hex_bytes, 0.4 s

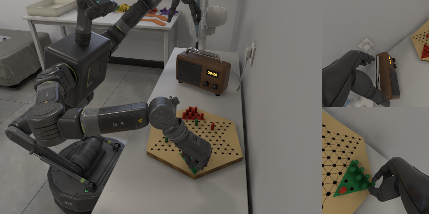R 106 579 519, 0 100 0, 98 0 -21, 3, tips 15 33 124, 16 57 125, 7 45 64, -10 42 56, -22 42 51. L 91 294 1052, 0 100 0, -96 0 29, 96, tips 15 12 123, 21 -106 124, 4 -106 125, -13 -107 122, -28 -104 102. Base. Camera 625, 0 57 82, 100 0 0

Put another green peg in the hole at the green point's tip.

7FE7FB7E4800800800E7E7FD7D78027F38448048018028148057F180F7FD7F980D800800800800800800000800800800800800800800800800800800800800800800800800800
